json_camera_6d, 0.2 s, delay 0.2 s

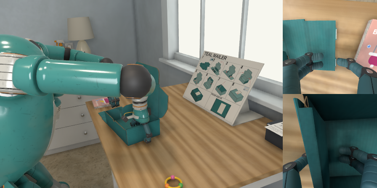R 5 191 996, 7 93 36, -48 -28 83, 39, tips 0 -29 130, 12 28 130, -12 28 130. L -154 69 1298, 13 96 23, -41 -16 90, 29, tips 0 24 129, 12 -22 131, -12 -23 131. Base. Camera 524, -7 -94 -34
{"right": {"position": [0.005, 0.191, 0.996], "rotation": [-0.872, 0.230, -0.431, -0.484, -0.282, 0.828], "gripper": 0.039, "thumb": [0.000, -0.029, 0.130], "index": [0.012, 0.028, 0.130], "middle": [-0.012, 0.028, 0.130]}, "left": {"position": [-0.154, 0.069, 1.298], "rotation": [-0.904, 0.212, -0.371, -0.407, -0.162, 0.899], "gripper": 0.029, "thumb": [0.000, 0.024, 0.129], "index": [0.012, -0.022, 0.131], "middle": [-0.012, -0.023, 0.131]}, "base": [0.000, 0.000, 0.000]}

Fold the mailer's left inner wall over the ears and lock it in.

{"right": {"position": [0.006, 0.199, 0.997], "rotation": [-0.874, 0.228, -0.430, -0.481, -0.267, 0.835], "gripper": 0.044, "thumb": [0.000, -0.029, 0.130], "index": [0.012, 0.033, 0.135], "middle": [-0.012, 0.031, 0.134]}, "left": {"position": [-0.177, 0.092, 1.296], "rotation": [-0.872, 0.229, -0.432, -0.469, -0.145, 0.871], "gripper": 0.030, "thumb": [0.000, 0.025, 0.130], "index": [0.012, -0.022, 0.131], "middle": [-0.012, -0.023, 0.131]}, "base": [0.000, 0.000, 0.000]}
